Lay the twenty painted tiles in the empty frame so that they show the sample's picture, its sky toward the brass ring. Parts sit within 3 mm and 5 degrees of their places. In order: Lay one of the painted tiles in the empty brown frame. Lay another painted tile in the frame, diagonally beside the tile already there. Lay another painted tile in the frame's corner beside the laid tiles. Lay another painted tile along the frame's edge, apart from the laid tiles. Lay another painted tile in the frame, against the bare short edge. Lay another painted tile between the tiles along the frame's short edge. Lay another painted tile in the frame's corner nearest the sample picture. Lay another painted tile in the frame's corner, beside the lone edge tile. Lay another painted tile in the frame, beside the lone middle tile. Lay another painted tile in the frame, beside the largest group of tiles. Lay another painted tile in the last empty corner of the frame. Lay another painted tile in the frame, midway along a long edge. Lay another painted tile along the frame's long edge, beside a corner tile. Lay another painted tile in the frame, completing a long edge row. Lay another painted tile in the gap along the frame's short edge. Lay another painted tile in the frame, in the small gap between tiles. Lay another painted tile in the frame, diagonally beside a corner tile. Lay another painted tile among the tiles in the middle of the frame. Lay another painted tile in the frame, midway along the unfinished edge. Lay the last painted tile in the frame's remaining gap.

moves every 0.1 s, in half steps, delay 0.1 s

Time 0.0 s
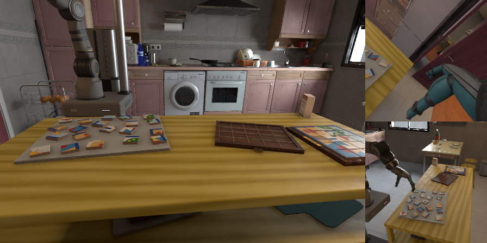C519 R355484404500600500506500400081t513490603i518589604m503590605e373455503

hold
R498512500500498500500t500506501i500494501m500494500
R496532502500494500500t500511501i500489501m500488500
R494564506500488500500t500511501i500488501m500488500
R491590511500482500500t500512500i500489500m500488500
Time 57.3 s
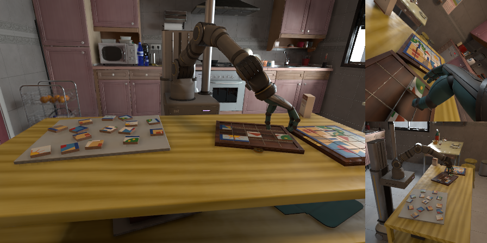C519 R573552401505600496596494471051t512507605i518571605m503571605e519475475

R362488531502534502500
R356498529502536502500
R354500529502536502500
R354500525502536502500
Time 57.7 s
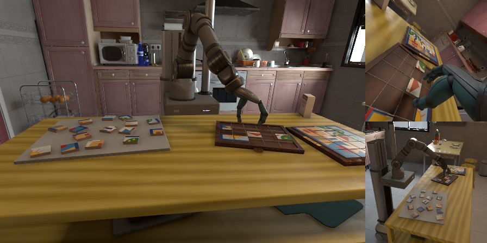C519 R551551406504600496588495453051t512507605i518571605m503571605e509465484

R353498519502536502500
R354500509502536502500
R356500501502534502500
R353500497502534502500e479496508
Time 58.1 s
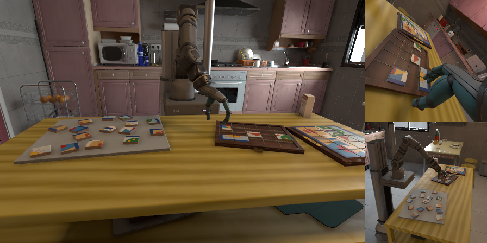C519 R524551409503600496575495434051t512507605i518571605m503571605e502461490

R353500497502534502500
R354500503502534502500
R354500509502532502500
R353500519502532502500
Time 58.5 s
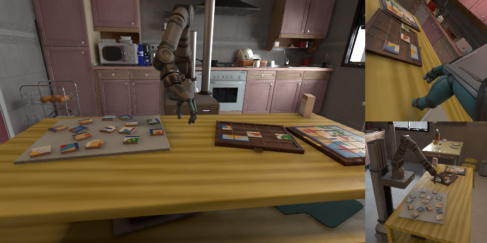C519 R494551409501600497557497418051t512507605i518571605m503571605e498461490

R356500529502532500500
R361500541502534500500
R367502550502534500500
R384510559502532502500
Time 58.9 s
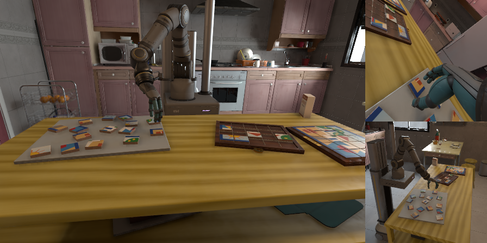C519 R471551414501600498541498409051t512507605i518571605m503571605e492461491

R404518562502528502500
R434522551502522502500
R457520537502516500500
R479520520
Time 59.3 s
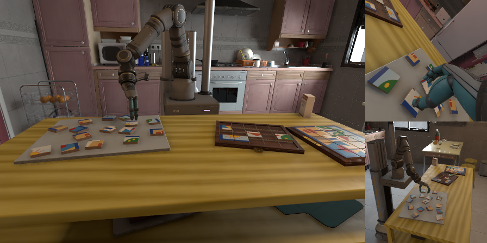C519 R454554425500600499524499403051t512507605i518571605m503571605e489460493

R492516507500504500500
R500510500
hold
hold
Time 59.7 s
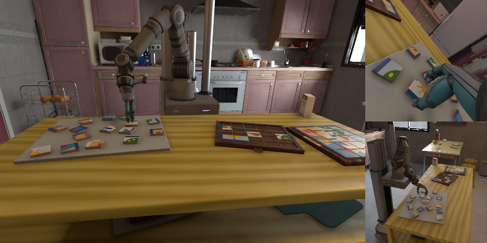C519 R453557426500600499523499403051t512507605i518571605m503571605e488461492

hold
hold
hold
R500502498
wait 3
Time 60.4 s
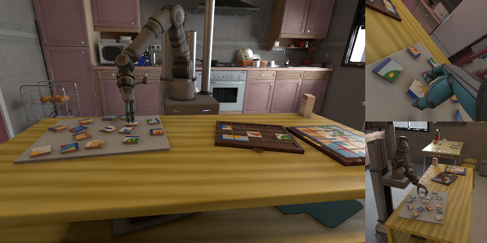C519 R453557426500600499523499403051t512507605i518571605m503571605e488461492

R502512498
R502524498
R502528498
R500520500
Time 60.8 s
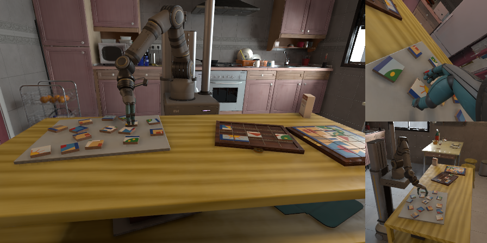C519 R453560426500600499523499403051t512507605i518571605m503571605e487462490

R500510500
hold
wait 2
R500502498t500505500i500495500m500494500
Rt500511500i500490500m500490500
